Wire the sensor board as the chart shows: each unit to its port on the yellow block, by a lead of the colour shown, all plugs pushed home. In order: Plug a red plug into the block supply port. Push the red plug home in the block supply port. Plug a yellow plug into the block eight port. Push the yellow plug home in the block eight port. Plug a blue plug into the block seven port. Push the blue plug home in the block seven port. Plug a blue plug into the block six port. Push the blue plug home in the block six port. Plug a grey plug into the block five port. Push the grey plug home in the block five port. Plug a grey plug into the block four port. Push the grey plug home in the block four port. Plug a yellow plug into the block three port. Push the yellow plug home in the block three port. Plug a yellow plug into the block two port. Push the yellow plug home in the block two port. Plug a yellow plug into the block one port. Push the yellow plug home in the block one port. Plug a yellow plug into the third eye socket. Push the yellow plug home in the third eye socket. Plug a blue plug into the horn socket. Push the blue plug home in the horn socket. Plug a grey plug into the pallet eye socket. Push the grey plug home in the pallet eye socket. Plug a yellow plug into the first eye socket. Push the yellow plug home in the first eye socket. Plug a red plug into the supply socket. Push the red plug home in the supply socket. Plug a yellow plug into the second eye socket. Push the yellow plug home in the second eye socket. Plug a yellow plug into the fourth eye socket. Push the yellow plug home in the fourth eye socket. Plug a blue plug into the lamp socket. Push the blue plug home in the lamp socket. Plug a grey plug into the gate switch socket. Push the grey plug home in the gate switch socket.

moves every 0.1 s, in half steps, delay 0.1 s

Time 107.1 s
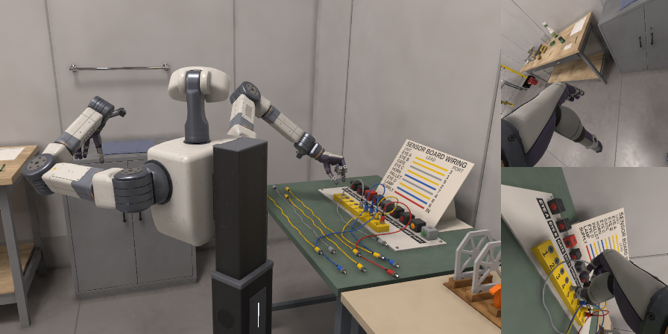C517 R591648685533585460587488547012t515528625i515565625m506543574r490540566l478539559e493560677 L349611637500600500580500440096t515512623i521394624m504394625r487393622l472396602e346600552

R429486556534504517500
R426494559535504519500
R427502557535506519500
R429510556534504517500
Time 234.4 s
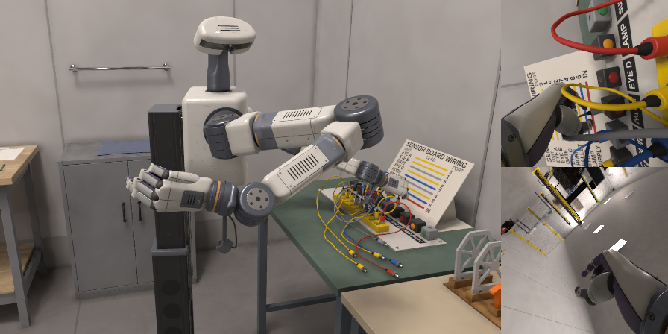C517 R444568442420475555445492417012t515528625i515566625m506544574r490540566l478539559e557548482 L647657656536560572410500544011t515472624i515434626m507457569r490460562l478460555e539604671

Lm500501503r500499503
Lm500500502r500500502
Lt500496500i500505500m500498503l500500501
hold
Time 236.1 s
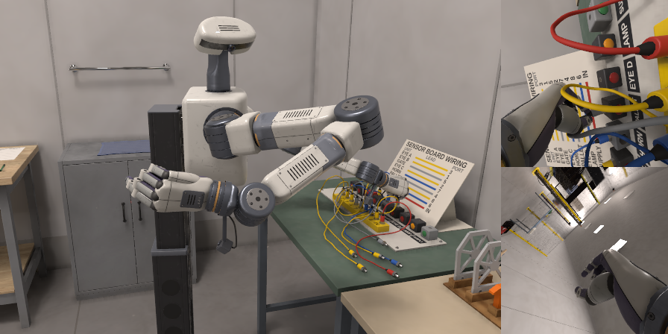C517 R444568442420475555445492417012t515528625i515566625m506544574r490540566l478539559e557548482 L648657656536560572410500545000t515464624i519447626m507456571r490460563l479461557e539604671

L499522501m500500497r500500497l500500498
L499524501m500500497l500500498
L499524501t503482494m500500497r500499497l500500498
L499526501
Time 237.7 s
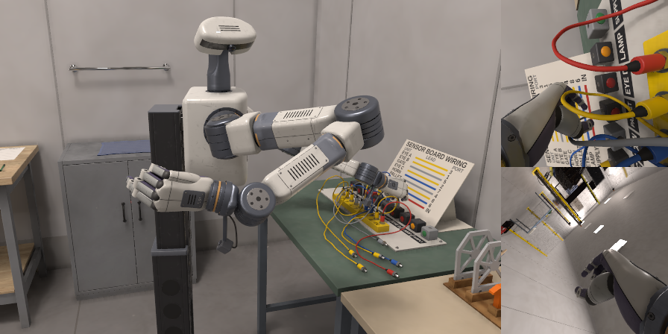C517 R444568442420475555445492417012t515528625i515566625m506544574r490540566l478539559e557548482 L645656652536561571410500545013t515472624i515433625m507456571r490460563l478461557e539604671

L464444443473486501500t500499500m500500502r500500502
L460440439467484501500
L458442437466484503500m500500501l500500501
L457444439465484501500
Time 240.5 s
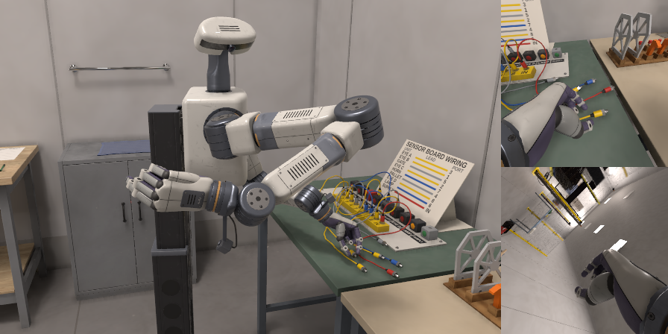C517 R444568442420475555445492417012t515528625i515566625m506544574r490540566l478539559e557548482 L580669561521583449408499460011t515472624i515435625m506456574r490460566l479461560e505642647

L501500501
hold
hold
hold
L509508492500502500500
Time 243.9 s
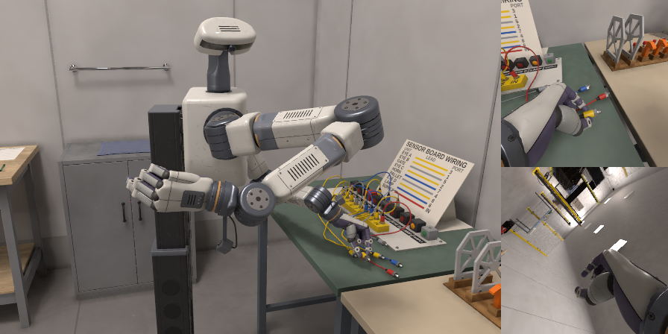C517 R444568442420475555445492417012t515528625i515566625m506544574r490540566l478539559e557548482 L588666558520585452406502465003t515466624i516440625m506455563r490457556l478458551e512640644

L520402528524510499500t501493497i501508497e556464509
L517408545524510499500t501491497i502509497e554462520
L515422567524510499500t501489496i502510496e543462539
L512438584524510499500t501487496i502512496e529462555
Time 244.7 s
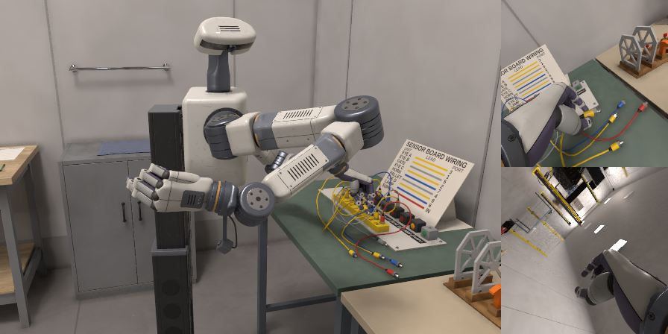C517 R444568442420475555445492417012t515528625i515566625m506544574r490540566l478539559e557548482 L593637587517597481403514482003t516466624i516441624m506455563r490457556l478458551e527626660

L499486605524508499500e479464582
L499486605524510499500
L499488605524510499500t500493498i501507498
L500488606524510499500
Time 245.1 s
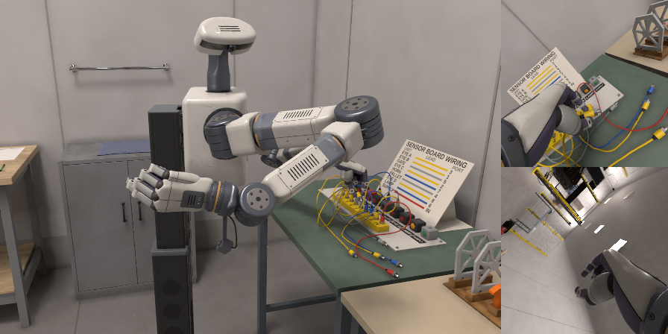C517 R444568442420475555445492417012t515528625i515566625m506544574r490540566l478539559e557548482 L593634613518598500402518493003t516466624i516440625m506455563r490457556l478458551e521616681

L500488606524510499500
L499486605524510499500e458448572
L499486605524510499500e454444567
L499488605524508499500e450446560
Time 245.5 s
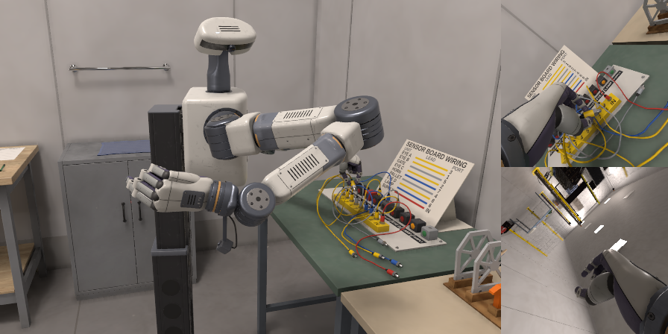C517 R444568442420475555445492417012t515528625i515566625m506544574r490540566l478539559e557548482 L593632633519597514402519502003t516466624i516440625m506455563r490457556l478458551e514608693

L499490605524508499500
L499488605524510499500
L499488607524510499500
L499488605523510497500
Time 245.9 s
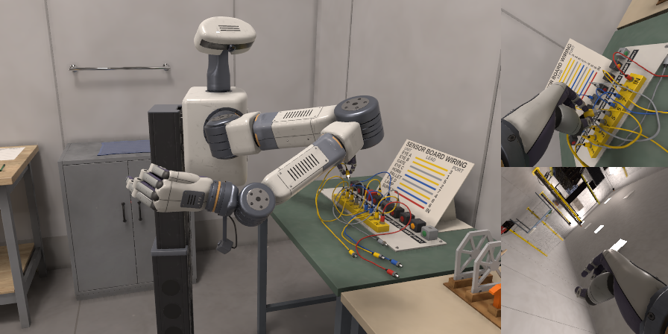C517 R444568442420475555445492417012t515528625i515566625m506544574r490540566l478539559e557548482 L593629660522592531403519514003t516466624i516440625m506455563r490457556l478458551e500594707

L499488605523510497500
L499488605524508499500
L500490603524508499500
L505490605523510497500
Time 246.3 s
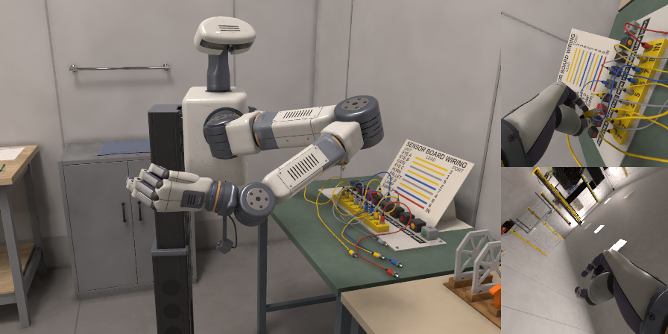C517 R444568442420475555445492417012t515528625i515566625m506544574r490540566l478539559e557548482 L593626680525586544404517522003t516466624i516440625m506455563r490457556l478458551e491585712

L512492606523510497500t501492498i501508498r500500501
L520498603524510499500
L533504599524510499500t501490497i502510497
L544508597524510499500t501489497i502512496
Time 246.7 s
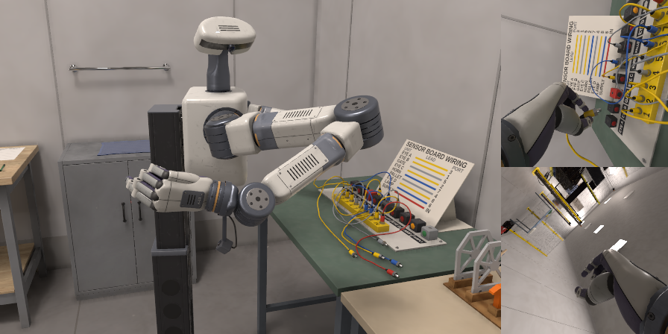C517 R444568442420475555445492417012t515528625i515566625m506544574r490540566l478539559e557548482 L597625702530577556406513532003t516465624i516440625m506455563r490457556l478458551e484578715

L556514591524510499500t501487496i502514495r500500499
L563518584524510496500t501485495i502515494
L567524577524510496500t501484494i503517493e547532485
L569532573525510497500e557532481
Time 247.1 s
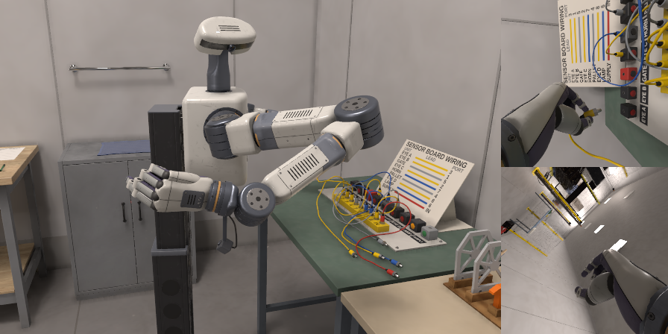C517 R444568442420475555445492417012t515528625i515566625m506544574r490540566l478539559e557548482 L611628724536565567409507542002t516465624i516441625m506455563r490457556l478458551e492583713

L566540564523508497500i503516494
L555552553521508499500
L538556533518508499500
L522554517514506497500
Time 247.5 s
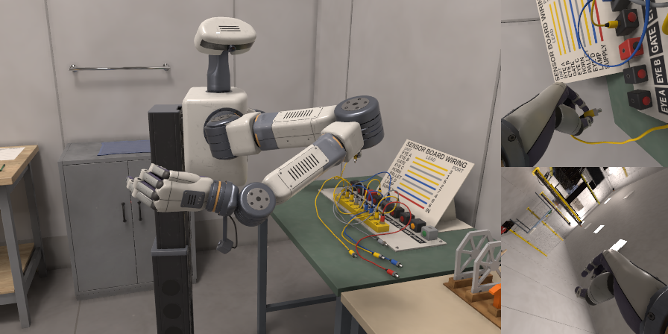C517 R444568442420475555445492417012t515528625i515566625m506544574r490540566l478539559e557548482 L622637736540555573412502547002t516465624i516441625m506455563r490457556l478458551e501589709

L510544507509504497500
L504530501t501489496i501511496
L503516500t500494498i500506498
hold
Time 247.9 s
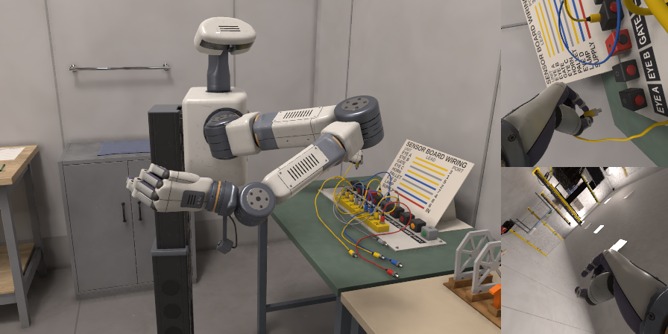C517 R444568442420475555445492417012t515528625i515566625m506544574r490540566l478539559e557548482 L624645737543550575413500549002t516465624i516441625m506455563r490457556l478458551e505595705

hold
Li501507498
L500498497501500501500
hold
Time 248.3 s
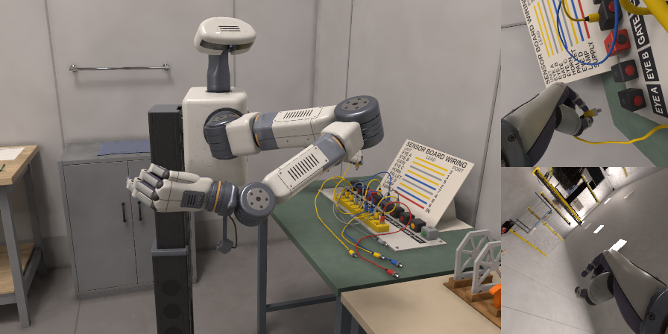C517 R444568442420475555445492417012t515528625i515566625m506544574r490540566l478539559e557548482 L624645737543550575413500549003t516466624i516440625m506455563r490457556l478458551e505596705

hold
hold
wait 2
L501514501501500499500
L501528501503500497500
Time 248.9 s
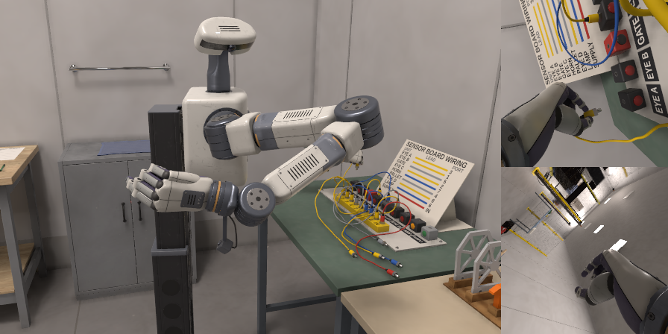C517 R444568442420475555445492417012t515528625i515566625m506544574r490540566l478539559e557548482 L624645737542550575413500549003t516466624i516440625m506455563r490457556l478458551e505596705

L503540500503500497500
L501542501504500499500
L500542500504500499500
L501536499504500499500
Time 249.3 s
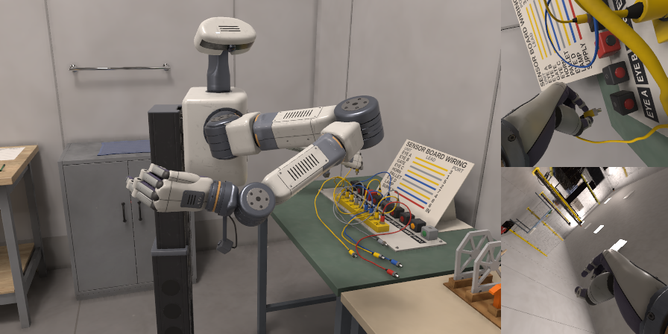C517 R444568442420475555445492417012t515528625i515566625m506544574r490540566l478539559e557548482 L625653737543547577413500549003t516466624i516440625m506455563r490457556l478458551e507604700

L500530500504500499500
L500522500
L499516499
L499512499
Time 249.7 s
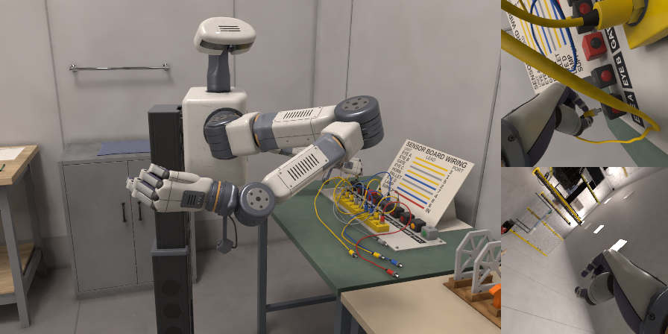C517 R444568442420475555445492417012t515528625i515566625m506544574r490540566l478539559e557548482 L625659737544545578413499549003t516466624i516440625m506455563r490457556l478458551e507608697

L500510500
L500506500
L500504500
hold
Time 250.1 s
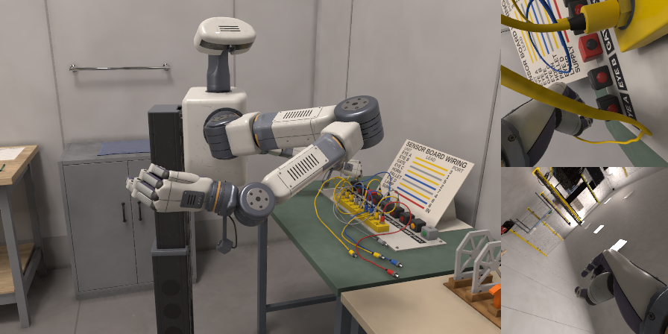C517 R444568442420475555445492417012t515528625i515566625m506544574r490540566l478539559e557548482 L625660737544545578413499549003t516466624i516440625m506455563r490457556l478458551e508609696

Lt501492498i501509497
Lt502490497i502511496
Lt502488497i502513496
Lt502486496i502514495
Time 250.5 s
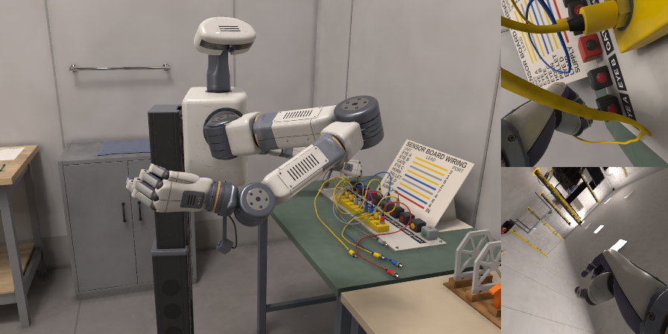C517 R444568442420475555445492417012t515528625i515566625m506544574r490540566l478539559e557548482 L625661737544545578413499549003t515466624i516441625m506455563r490457556l478458551e508609696

Lt502485495i503516494
Lt502484494
Li503517493
L500504503500508500500
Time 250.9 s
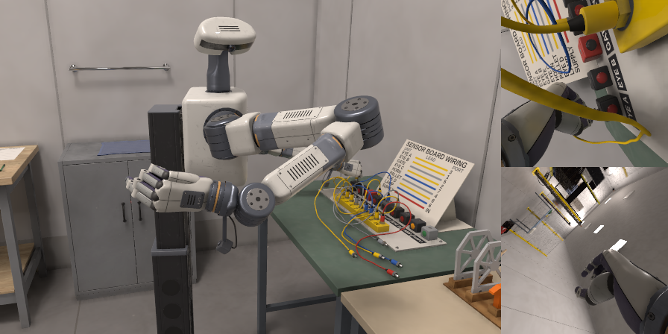C517 R444568442420475555445492417012t515528625i515566625m506544574r490540566l478539559e557548482 L625660737544545578413499549002t516465624i516441625m506455563r490457556l478458551e508609696

L497504503500518500500
L496504504500522500500
L496504504500520500500
hold
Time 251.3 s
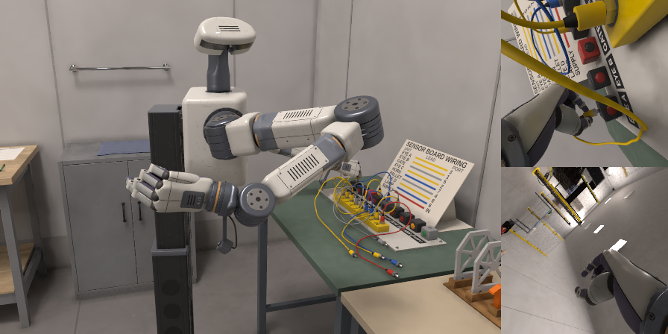C517 R444568442420475555445492417012t515528625i515566625m506544574r490540566l478539559e557548482 L625661737552545573419499558002t515465624i516441625m506455563r490457556l478458551e507606698

L501504501499504501500
L501504501
hold
L499504501500500500500
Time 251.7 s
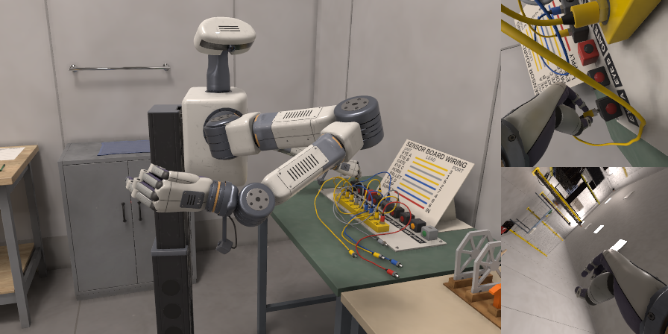C517 R444568442420475555445492417012t515528625i515566625m506544574r490540566l478539559e557548482 L625661737555545570422499562002t515465624i516441625m506455563r490457556l478458551e508604699

hold
hold
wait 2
L500508500
hold
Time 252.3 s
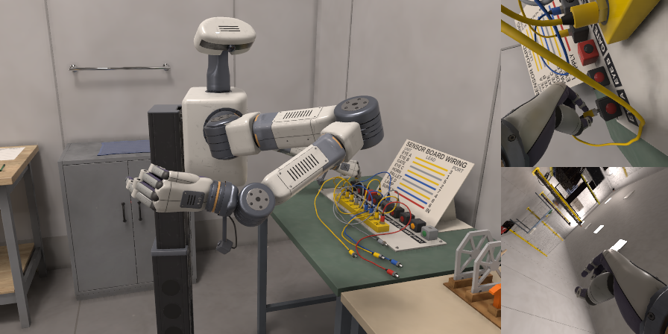C517 R444568442420475555445492417012t515528625i515566625m506544574r490540566l478539559e557548482 L624661737555545570422500562002t515465624i516441625m506455563r490457556l478458551e508604699

L500510500
Lt504484495i503516494
hold
hold
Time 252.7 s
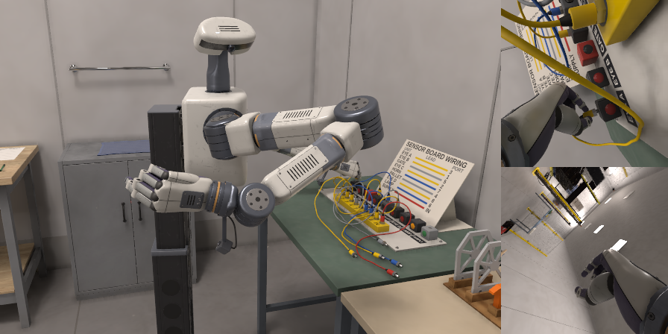C517 R444568442420475555445493417012t515528625i515566625m506544574r490540566l478539559e557548482 L625661737556545570422500562002t515465624i516441625m506455563r490457556l478458551e508605699

L500506503t502492497i501508497
L500502503t500500499i499500500
L500494503t500502500i500498500
L501486504t500504500i500497500
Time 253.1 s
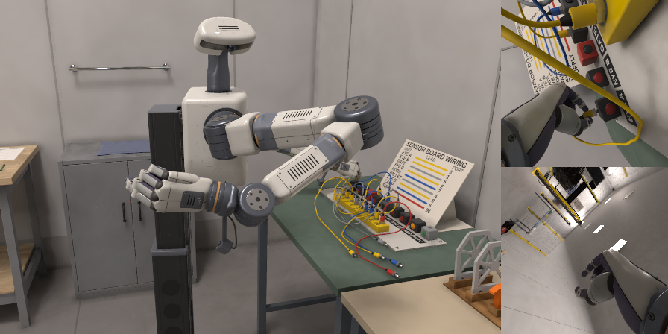C517 R444568442420475555445492417012t515528625i515566625m506544574r490540566l478539559e557548482 L624661737555545570422499562004t515466624i516439625m506455563r490457556l478458551e508604700

L501478504
L500478503t500502500
L500484500
Lt500501500m500502503r500500503l500502504
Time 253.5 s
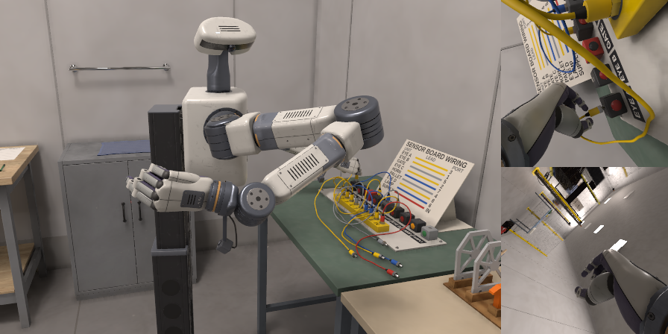C517 R444568442420475555445492417012t515528625i515566625m506544574r490540566l478539559e557548482 L624657738555545570422499562008t515469624i516437625m506455563r490457556l478458551e507601701

Lt500502500i499499500m500501507r500501504l500501503
Li499498500m500501505r500502507l501502506
Lm500500503r500501504l501500503
L500500500m500500502r500499504l500500503
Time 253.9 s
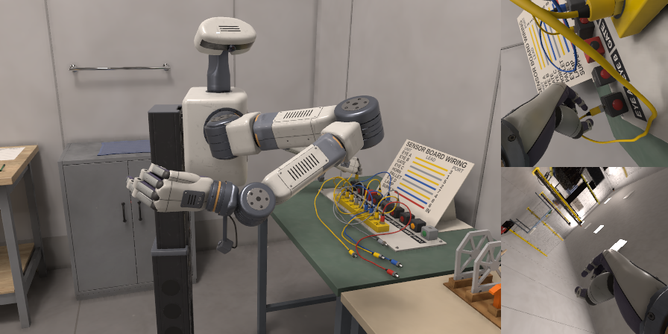C517 R444568442420475555445492417012t515528625i515566625m506544574r490540566l478539559e557548482 L625657738555545570422499562010t515471624i515435625m507457568r490459562l478460556e507601702

Lt500496501i500504501m500500506r500501504l500501503
L500500503t500497501
L501502504t501496500i501505500
Lt500495500i501508500
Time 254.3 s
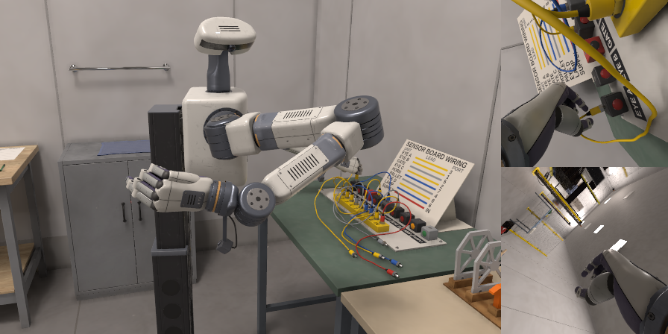C517 R444568442420475555445492417012t515528625i515566625m506544574r490540566l478539559e557548482 L625657738555545570422499562006t515468625i515438626m507457574r490460566l478461559e507601702

Lt500495500
L499502499t500496500i501507499
L499506499t500495500i500503499
L499510499t500496499i501507498
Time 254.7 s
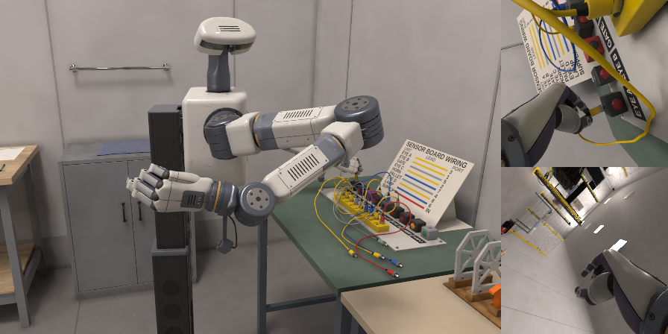C517 R444568442420475555445492417012t515528625i515566625m506544574r490540566l478539559e557548482 L625657738555545570422500562000t515464625i516444626m507457574r490460566l478461559e507601701

L499514499t501489496i502514495m500500498r500499498l501499498
L497518497t503483493i504521492m500500497r500500497
L499522499t503481493i504523491m500500497r500500497l501499497
L499524501i504522491m500500497r500500497
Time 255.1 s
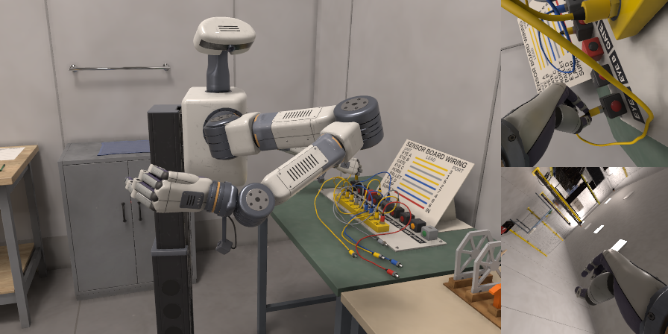C517 R444568441420475555445493417012t515528625i515566625m506544574r490540566l478539559e557548482 L625658737556545570422500562000t514462624i516445626m507457572r490460564l479460557e507602701

L499524501m500500497r500500497l500500498
Li504522491m500500497r500500497l500500498
Lm500500497r500500497l500500498
hold
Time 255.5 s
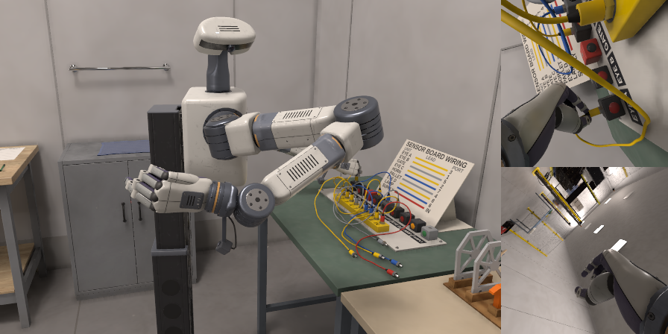C517 R444568441420475555445493417012t515528625i515566625m506544574r490540566l478539559e557548482 L625659737556545570422500562000t513462624i516445626m507457568r490460560l479460554e508604700

Lm500500497r500499497l500499498
Lr500500498l500500498
L497512503t503488496i503515494m500500501r500500501l501500500
L497508503t502500499i500500498m500500506r500502503l501501504
